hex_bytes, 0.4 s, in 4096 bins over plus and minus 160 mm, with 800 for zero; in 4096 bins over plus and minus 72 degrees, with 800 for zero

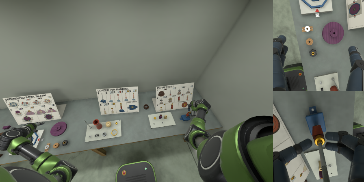R 524 910 475, 0 100 -8, 1 -8 -100, 24, tips 0 -20 129, 12 21 131, -12 20 131. L -731 768 234, -36 93 10, 8 -8 99, 126, tips 0 75 145, 12 -74 147, -12 -74 147. Base. Camera 1037, 0 77 64, 100 0 0

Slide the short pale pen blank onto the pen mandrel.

8008186D8800800800CE18008008008007FB7F4800800800800800800800800800000800800800800800800800800800800800800
